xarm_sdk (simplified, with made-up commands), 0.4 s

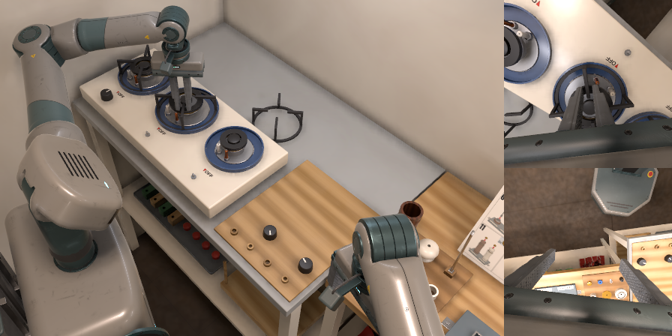R 431 -261 274, 0 0 -100, 0 100 0, 128. L 418 533 118, 0 0 -100, -88 48 0, 18. Base. Camera 108 -522 1135, 28 58 -77, 90 -44 0
right.set_servo_cartesian([431.5, -260.9, 274.2, -180.0, -0.1, 180.0])
right.set_gripper_position(850)
left.set_servo_cartesian([417.6, 532.6, 118.4, 179.8, -0.2, -118.8])
left.set_gripper_position(123)
base.move(0.0, 0.0, 0.0)

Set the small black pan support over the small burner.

right.set_servo_cartesian([431.6, -260.6, 274.3, -180.0, -0.2, 180.0])
left.set_servo_cartesian([418.9, 532.4, 135.5, 179.8, -0.2, -118.8])
base.move(-0.2, 0.0, 0.0)
